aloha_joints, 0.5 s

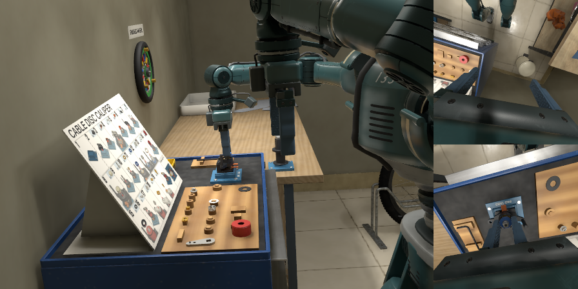R joints 84 76 -80 103 90 -96 31, 411 -410 81, -4 0 -100, 7 100 0, 25. L joints 132 50 -98 120 -55 98 -110, 326 183 263, 0 0 -100, 0 100 0, 110. Torso joints 461. Base. Camera 419 953 466, 1 -97 -26, -100 1 -8
[2.304, 0.880, -1.706, 2.090, -0.953, 1.717, -1.917, 1.00, 1.458, 1.334, -1.398, 1.796, 1.580, -1.671, 0.535, 0.22, 0.461, 0.000, 0.000, 0.000]

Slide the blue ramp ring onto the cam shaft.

[2.304, 0.880, -1.706, 2.089, -0.953, 1.717, -1.918, 1.00, 1.434, 1.380, -1.398, 1.856, 1.539, -1.583, 0.547, 0.00, 0.461, 0.000, 0.000, 0.000]
